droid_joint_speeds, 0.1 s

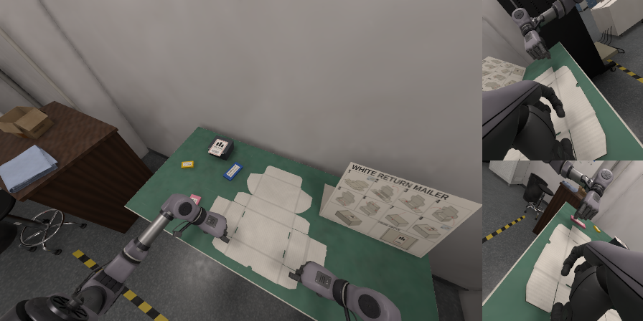R joints -10 26 109 -113 86 104, 310 -174 923, 2 9 -100, 9 99 9, 25, tips 16 18 108, 23 74 109, 5 43 73, -11 40 65, -27 38 59. L joints -10 26 109 -113 86 104, 309 175 923, 1 -9 -100, -9 99 -9, 19, tips 16 -23 108, 23 -70 110, 5 -43 73, -11 -40 64, -27 -38 58. Torso joints 545. Base. Camera 226 32 1649, 52 25 -81, 44 -90 0

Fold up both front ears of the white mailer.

[0.03, 0.00, -0.02, 0.00, 0.01, 0.00, 0.70, 0.000, 0.000, 0.000, 0.000, 0.000, 0.000, 0.000, 0.000, 0.000, 0.000, 0.000, 0.000, 0.000, 0.000, 0.000, 0.03, -0.01, -0.02, -0.01, 0.01, 0.00, 0.70, 0.000, 0.000, 0.000, 0.000, 0.000, 0.000, 0.000, 0.000, 0.000, 0.000, 0.000, 0.000, 0.000, 0.000, 0.000, 0.000, 0.000, 0.000, 0.00]
